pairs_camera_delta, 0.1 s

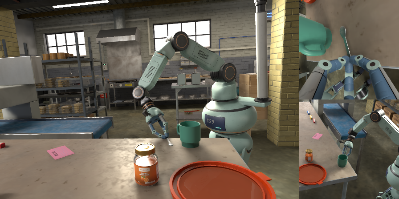R 75 169 913, 48 78 -40, -43 61 66, 0, tips 0 -7 147, 7 4 146, -6 3 146. Camera 334, -6 -99 -16

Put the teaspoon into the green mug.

position x=+0 y=+0 z=-1 rotation rx=+0.1 ry=+0.0 rz=+0.1 thumb thumb_x=+0 thumb_y=+3 thumb_z=-2 index index_x=-4 index_y=-2 index_z=-2 middle middle_x=+4 middle_y=+1 middle_z=-1
